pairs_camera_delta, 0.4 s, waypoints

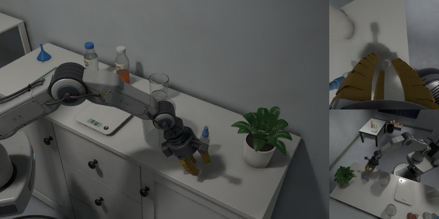R 110 179 1139, 46 67 59, -37 74 -55, 35. Camera 893, 2 -78 -63

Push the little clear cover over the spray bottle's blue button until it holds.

position x=-1 y=+15 z=+13 grip=-1
